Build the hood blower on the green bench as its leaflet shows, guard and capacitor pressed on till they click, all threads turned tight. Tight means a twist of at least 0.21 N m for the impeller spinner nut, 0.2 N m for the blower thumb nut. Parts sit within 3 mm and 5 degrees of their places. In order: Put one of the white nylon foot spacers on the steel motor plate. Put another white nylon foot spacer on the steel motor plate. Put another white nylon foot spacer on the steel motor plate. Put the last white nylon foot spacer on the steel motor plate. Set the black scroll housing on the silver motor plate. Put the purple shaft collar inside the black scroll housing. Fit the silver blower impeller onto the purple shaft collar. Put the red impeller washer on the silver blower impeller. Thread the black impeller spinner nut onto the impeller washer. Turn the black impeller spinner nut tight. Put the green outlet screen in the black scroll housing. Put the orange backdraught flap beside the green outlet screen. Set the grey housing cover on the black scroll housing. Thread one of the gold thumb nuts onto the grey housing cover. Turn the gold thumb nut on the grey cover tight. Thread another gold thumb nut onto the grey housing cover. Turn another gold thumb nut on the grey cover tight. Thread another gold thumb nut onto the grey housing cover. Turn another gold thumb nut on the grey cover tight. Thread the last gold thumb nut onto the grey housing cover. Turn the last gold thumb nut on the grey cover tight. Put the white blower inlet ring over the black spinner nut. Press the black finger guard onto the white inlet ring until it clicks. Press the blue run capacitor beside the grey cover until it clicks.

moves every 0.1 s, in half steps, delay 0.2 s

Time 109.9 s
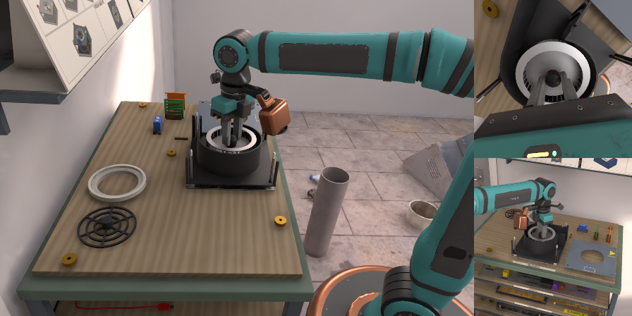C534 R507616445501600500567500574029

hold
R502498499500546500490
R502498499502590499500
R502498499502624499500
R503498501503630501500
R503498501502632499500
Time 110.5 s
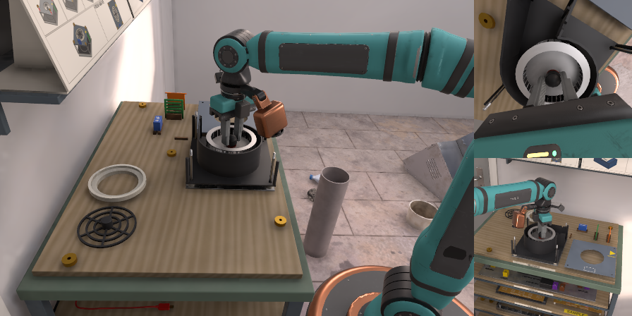C534 R507616445501600500582500557029

R503498501502630499500
R503498501502630499500
R502498499502630499500
R502498499502632499500
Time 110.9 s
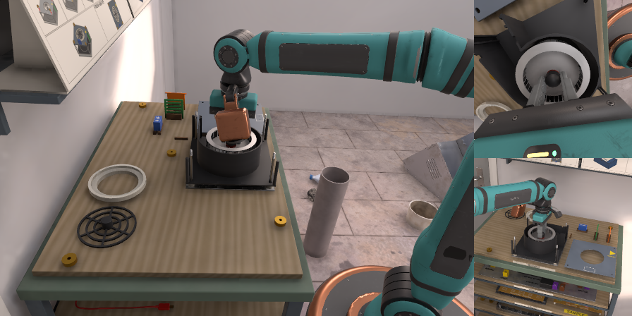C534 R507616445500600500598499480029

R502498499502632499500
R502498499502632499500
R503498501502632499500
R503498501502632499500
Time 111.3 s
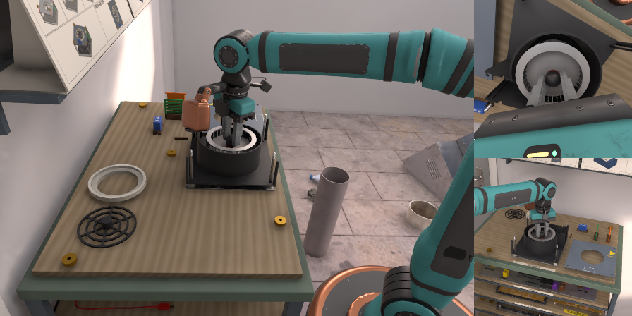C534 R507616445501600500554499416029

R503498501502632499500
R503498501502630499500
R502498499502630499500
R502498499502632499500
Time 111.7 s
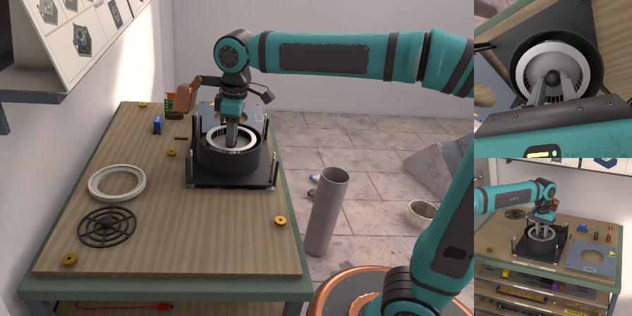C534 R507616445501600499476500403029

R503498501502632499500
R503498501502632499500
R503498501502630499500
R503498501503632498500
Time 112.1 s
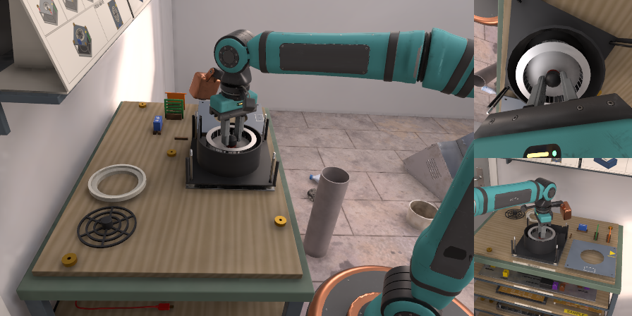C534 R507616445500600499413500450029

R503498501501632497500
R503498501501632497500
R503498501501630497500
R503498501501630497500
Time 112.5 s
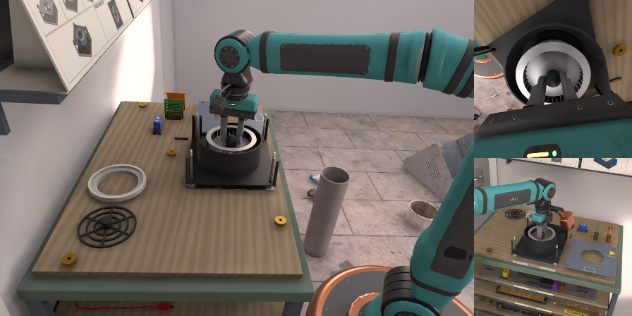C534 R507616445500600500404500528029

R503498501501632497500
R503498501501632497500
R503498501501624497500
R503498501499586498500
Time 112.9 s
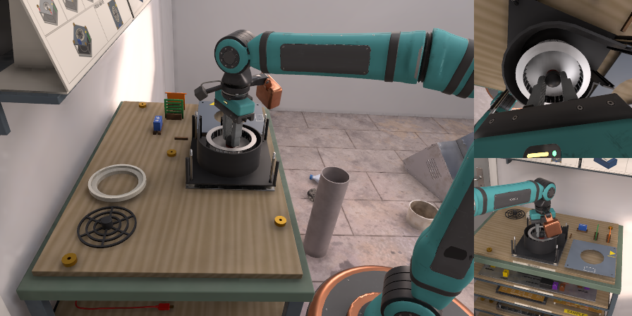C534 R507616445500600500454500589029

R503498501499544498510
hold
hold
hold
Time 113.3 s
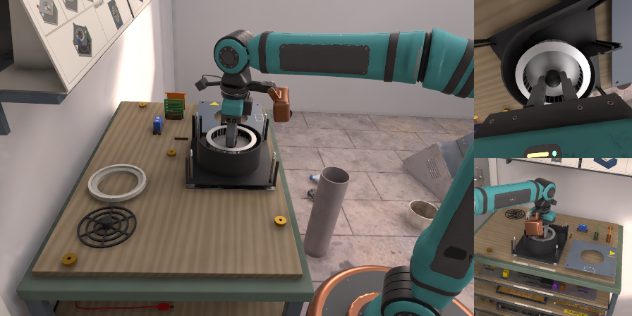C534 R507616445500600500510500599030

hold
hold
R501498497500454500500
R501498497500410500500
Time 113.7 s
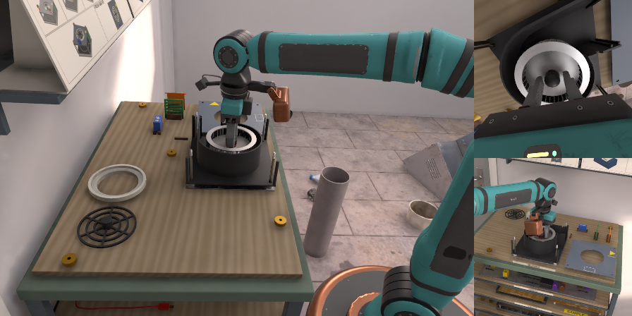C534 R507616445501600500511500599039

R502498499500376500500
R503498498500370500500
R503498498498368501500
R503498498498368501500
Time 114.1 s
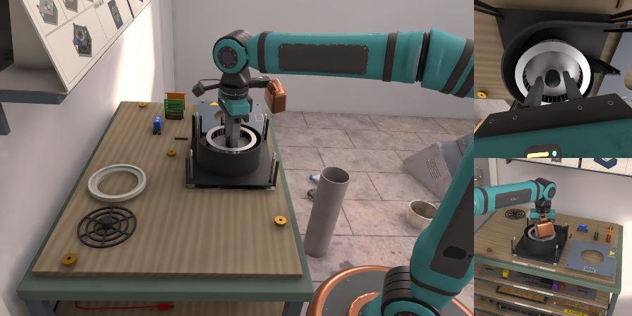C534 R507616445501600500460500591039

R502498499498368501500
R502496499501370502500
R502496499501370502500
R502496499500370500500
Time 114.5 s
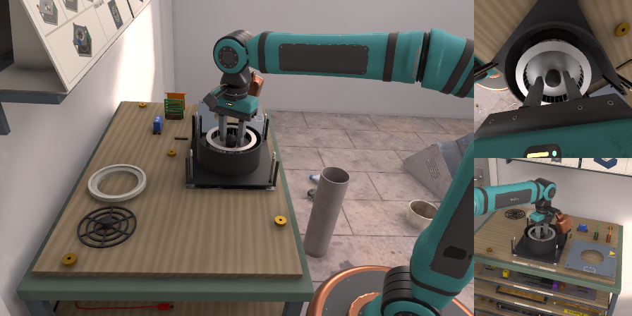C534 R507616445501600499406501534039

R502498499500368500500
R502498499498368501500
R502498499498368501500
R502498499498370501500
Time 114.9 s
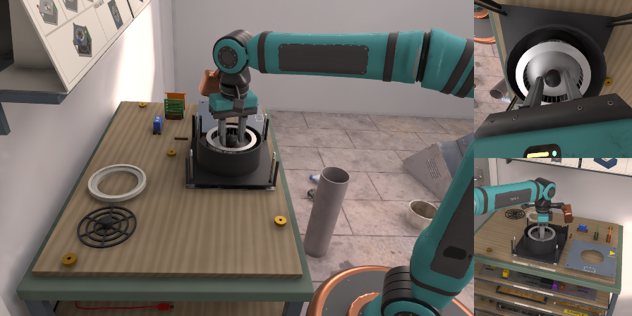C534 R507616445501600500410501456039

R502498499500370500500
R502498499500368500500
R502498499498368501500
R502498499497368499500
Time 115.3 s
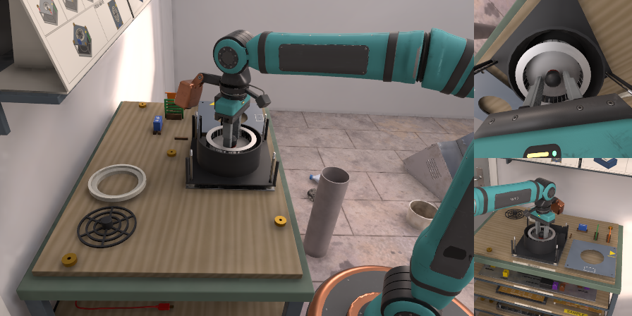C534 R507616445501600500470501405039

R503498501497370499500
R502498499500370500500
R502498499498370501500
R503496498500368500500
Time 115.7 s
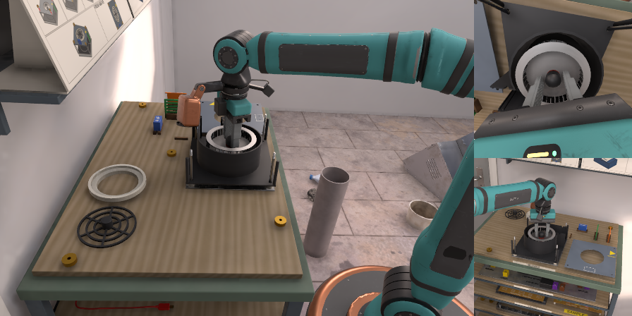C534 R507616445501600500548500412039

R502496499499368498500
R502498499499368498500
R502498499499368498500
R502498499498368501500
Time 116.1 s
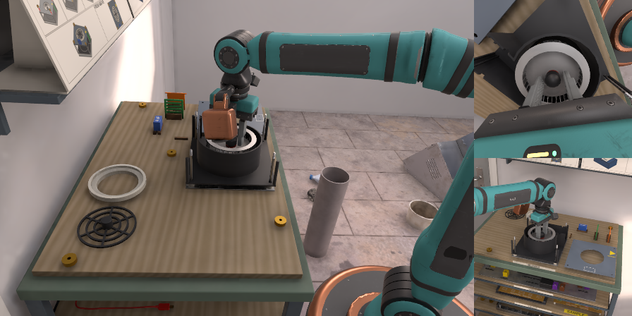C534 R507616445501600500597500475039

R502496499498370501500
R502498499500378500500
R502498499502414499500
R502498499502456499500
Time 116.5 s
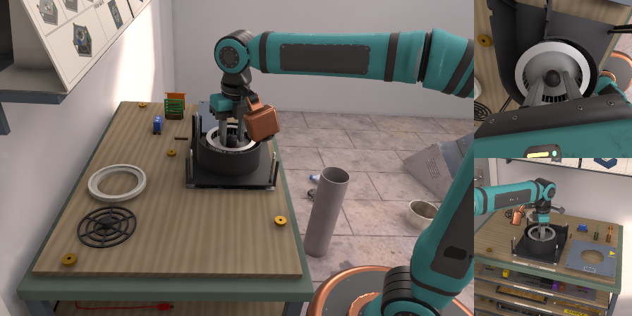C534 R507616445500600500585500552039

hold
R502498499500498500484
hold
hold
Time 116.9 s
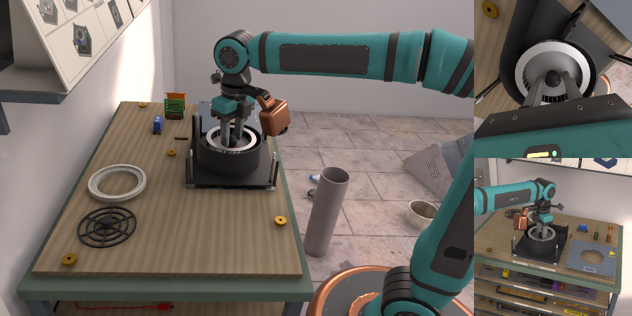C534 R507616445500600500567499574039

hold
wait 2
R502498499500546500490
R502498499500590500500
R502498499500624500500
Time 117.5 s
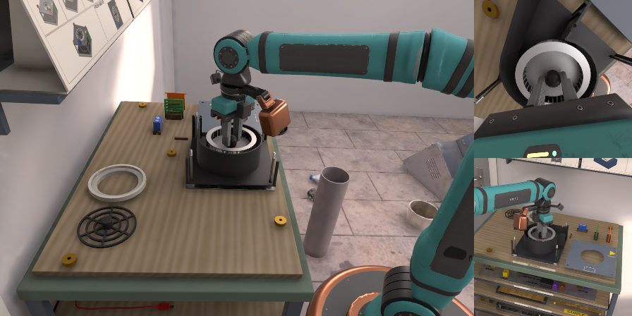C534 R507616445500600500568500574028

R502498499500630500500
R502498499500632500500
R502498499500632500500
R502498499502632499500
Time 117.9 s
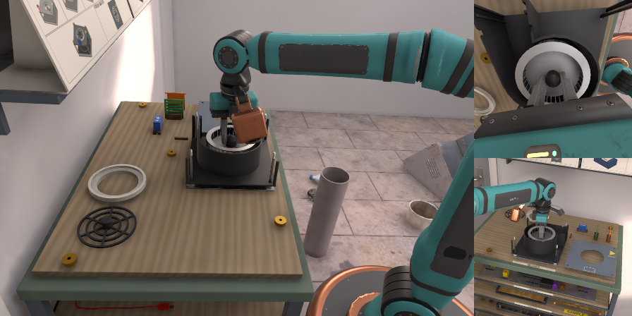C534 R507616445501600500599499511028

R502498499502630499500
R502498499503630501500
R502498499501630502500
R502498499501632502500
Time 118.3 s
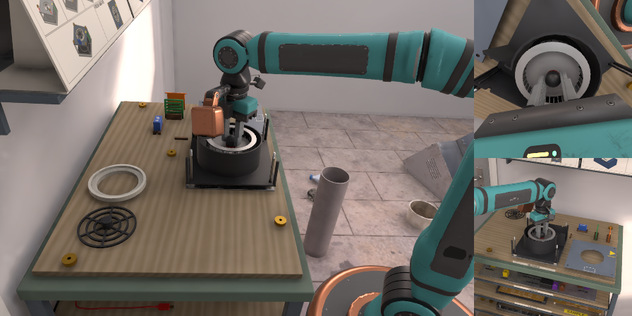C534 R507616445501600500576499436028

R502498499503632501500
R502498499503632501500
R502498499503632501500
R503498501503632501500
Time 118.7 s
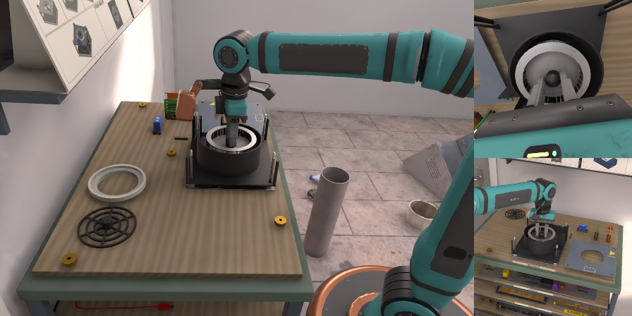C534 R507616445501600499506499400028

R503498501502630499500
R503498501503630498500
R503498501503632498500
R503498501503632498500
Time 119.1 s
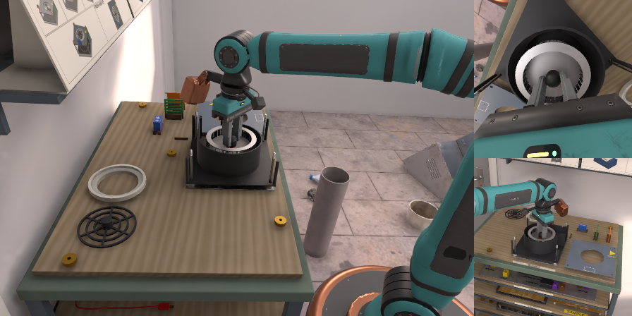C534 R507616445500600499432499426028

R503498501503632498500
R503498501502630496500
R503498501501630497500
R503498501501632497500
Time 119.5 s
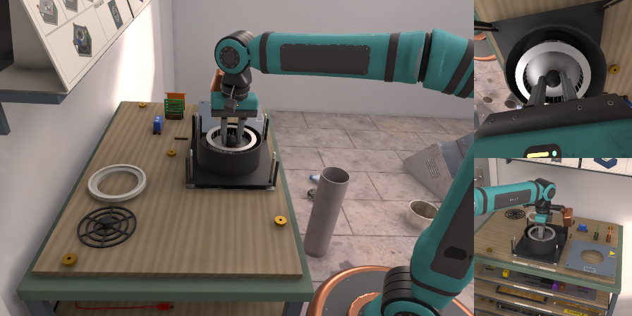C534 R507616445499600500400499498028

R503498501501632497500
R503498501501632497500
R503498501501630497500
R503498501501632497500
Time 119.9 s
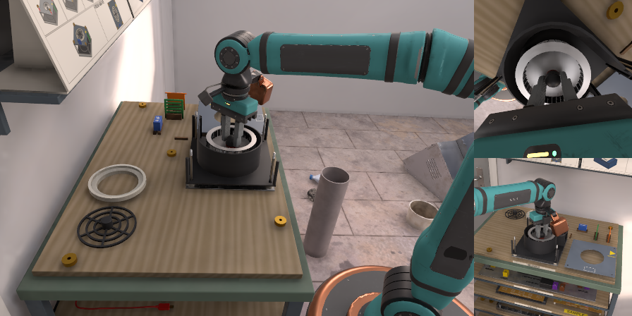C534 R507616445499600500430500571028

R503498501499624498500
R503498501499586498500
R503498501499544498510
hold
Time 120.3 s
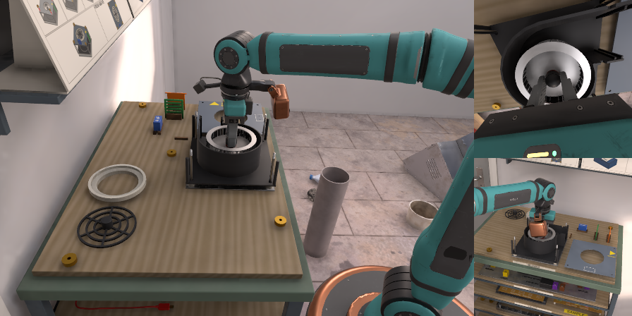C534 R507616445500600500500500600028

hold
hold
hold
hold
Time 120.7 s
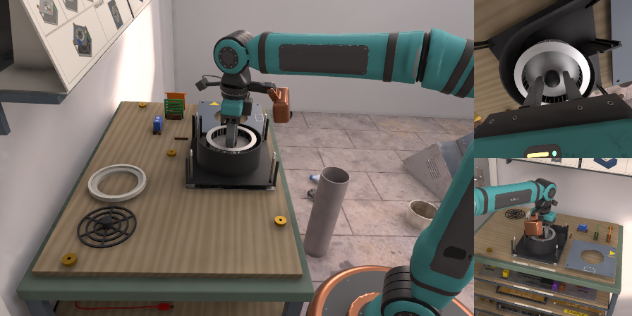C534 R507616445501600500511500599038

R503498498500454500500
R503498498500410500500
R502498499500376500500
R501498497500370500500
R501498497500368500500
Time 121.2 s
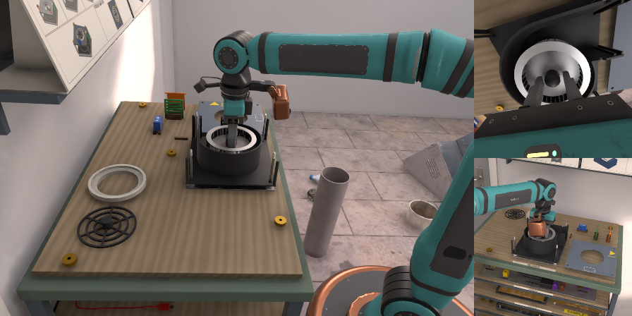C534 R507616445501600500488500599038

R502498499498368501500
R502496499498368501500
R502498499498368501500
R502498499501370502500
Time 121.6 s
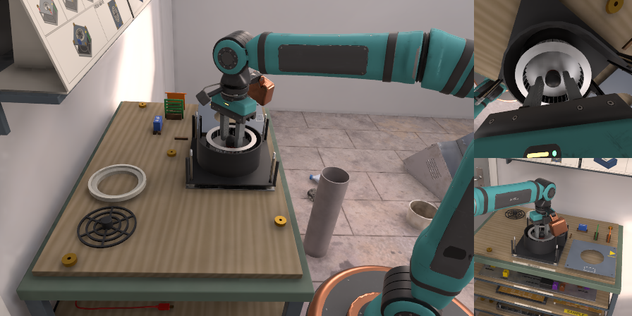C534 R507617445501600500420501560038

R502498499501370502500
R502496499500370500500
R503496498498368501500
R502498499498368501500
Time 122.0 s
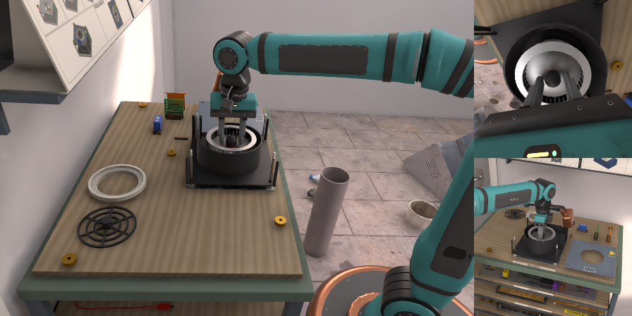C534 R507617445501600500401501485038

R503498501498368501500
R502498499500368500500
R502498499500370500500
R503498498498370501500
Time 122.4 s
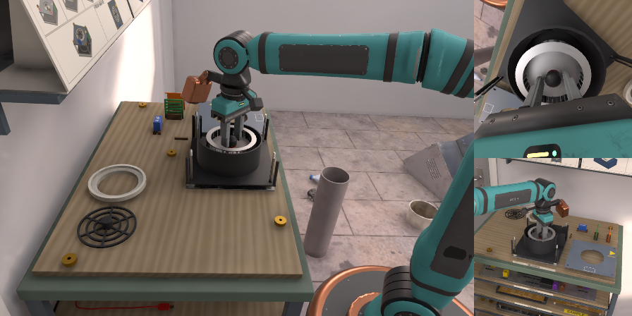C534 R507616445501600500443500418038

R502498499497370499500
R502498499497368499500
R502498499500368500500
R502498499500368500500
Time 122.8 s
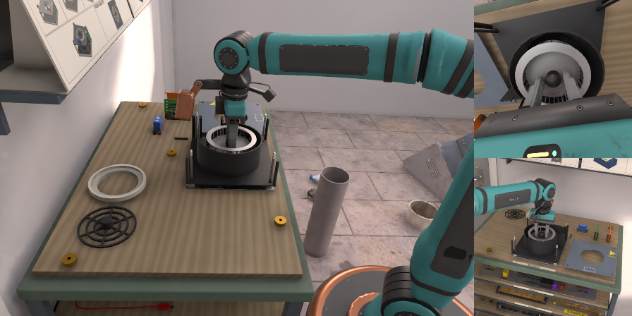C534 R507616445501600500520500402038

R502496499500368500500
R502498499499368498500
R502498499497370499500
R502498499497370499500
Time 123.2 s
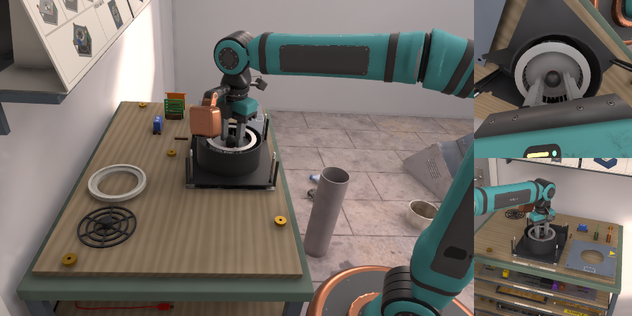C534 R507616445501600501585500447038

R502496499499370498500
R502498499500368500500
R502498499500376500500
R502498499500414500500
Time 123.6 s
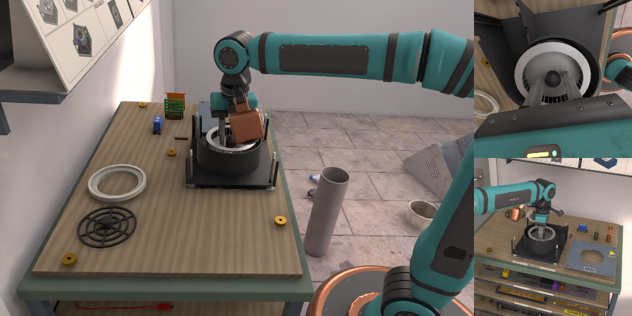C534 R507616445501600500597499524038

R502498499500456500500
hold
R502498499500498500484
hold
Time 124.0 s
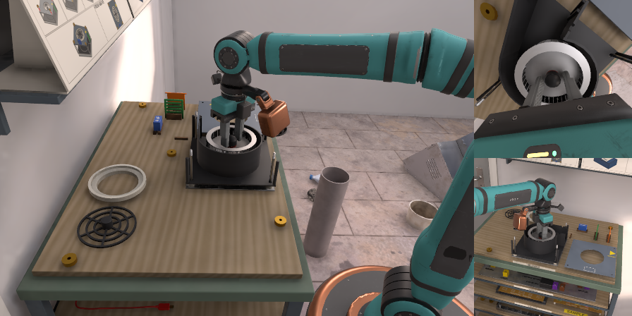C534 R507616445500600500568500574038

hold
hold
R502496499500502500493
R502496499500502500504
hold
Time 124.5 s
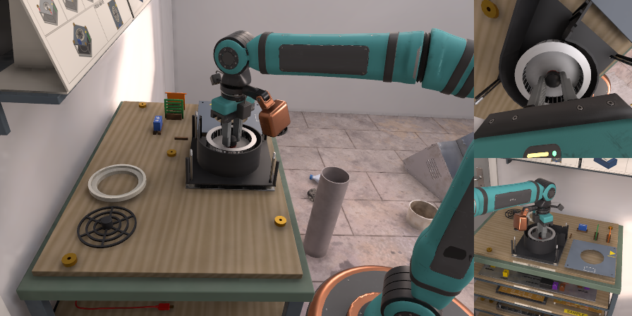C534 R507617445500600500567500574027

hold
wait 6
R503496501502544499500
R503496501502588499500
R503496501502622499500
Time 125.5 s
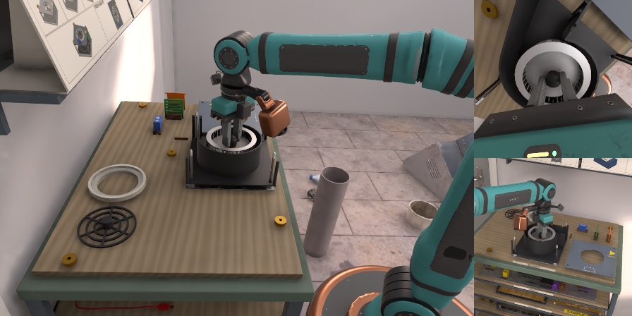C534 R507617445500600500568500573027

R502496499502630499500
R502496499502632499500
R502496499500632500500
R502496499500632500500
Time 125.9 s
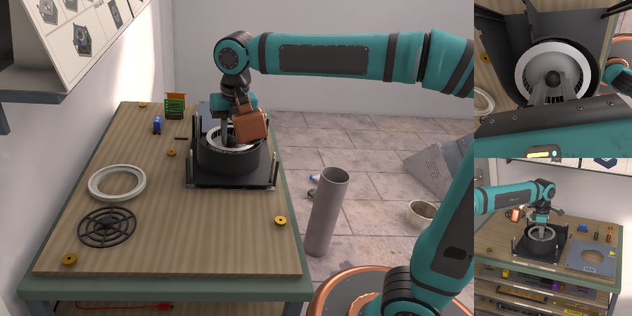C534 R507617445501600500599499511027

R502496499500632500500
R502496499500632500500
R502496499501632502500
R502496499503632501500
